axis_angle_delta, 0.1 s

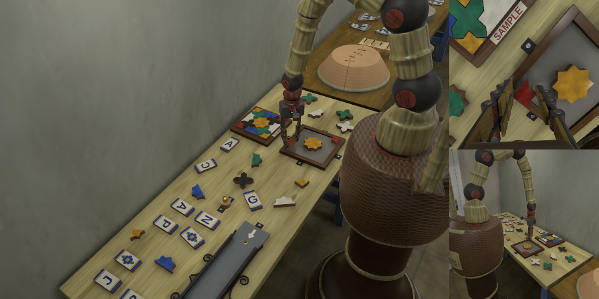R 410 -211 913, -1 1 -100, -92 -39 0, 39. Base. Camera 252 1014 1963, 26 -70 -67, -96 -28 -8

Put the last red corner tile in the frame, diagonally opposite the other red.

position: 0.0 -0.2 -0.8; rotation: -0.29 0.02 0.96 2.0; gripper: 3.5
base: 0.0 0.0 0.0
